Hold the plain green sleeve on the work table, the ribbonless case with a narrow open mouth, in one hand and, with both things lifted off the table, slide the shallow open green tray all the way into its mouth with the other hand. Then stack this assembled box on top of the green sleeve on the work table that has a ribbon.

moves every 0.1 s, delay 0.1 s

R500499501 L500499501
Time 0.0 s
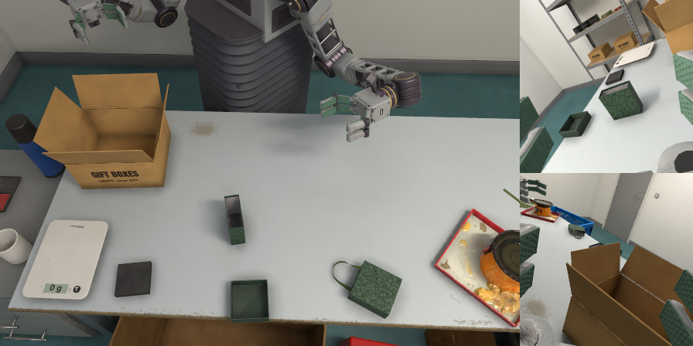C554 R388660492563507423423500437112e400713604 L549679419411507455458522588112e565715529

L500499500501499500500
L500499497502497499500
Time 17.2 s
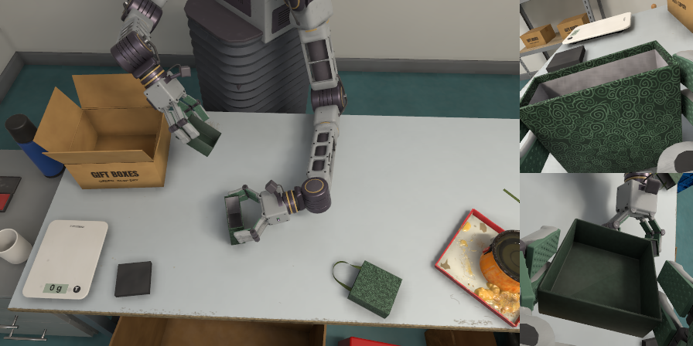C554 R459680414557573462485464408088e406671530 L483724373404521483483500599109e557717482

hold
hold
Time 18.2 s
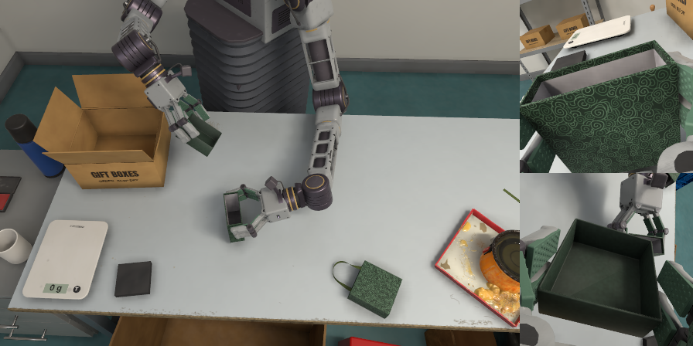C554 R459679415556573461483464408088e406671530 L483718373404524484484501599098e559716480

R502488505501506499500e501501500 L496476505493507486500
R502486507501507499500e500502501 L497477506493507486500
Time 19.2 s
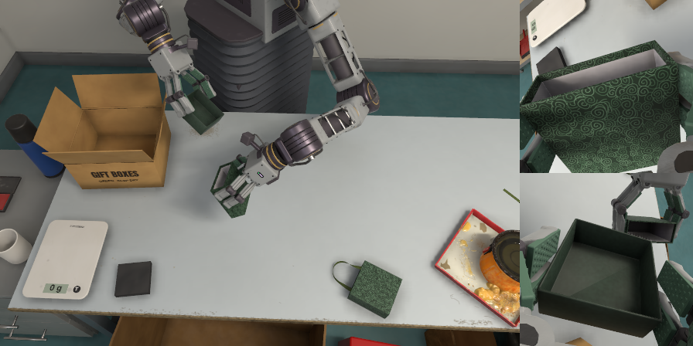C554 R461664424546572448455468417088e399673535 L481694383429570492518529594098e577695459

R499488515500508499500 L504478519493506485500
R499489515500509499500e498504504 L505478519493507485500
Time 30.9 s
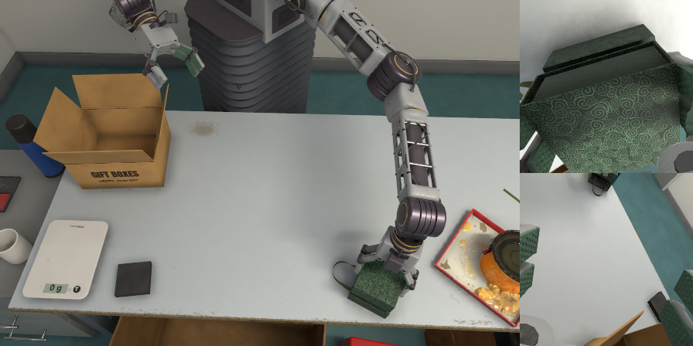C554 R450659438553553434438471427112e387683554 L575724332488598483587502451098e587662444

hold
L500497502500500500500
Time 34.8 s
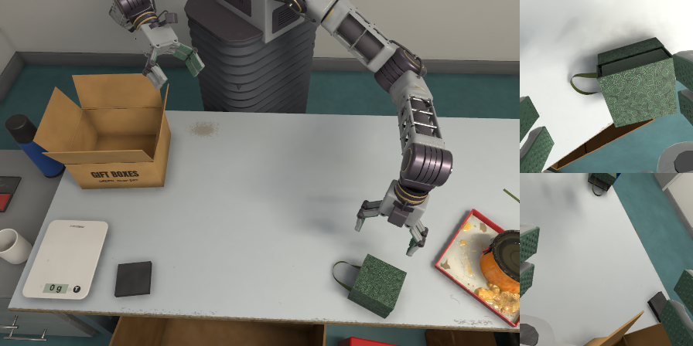C554 R450659438553553434438471427112e387683553 L575701349489598482587501451112e596668456

done
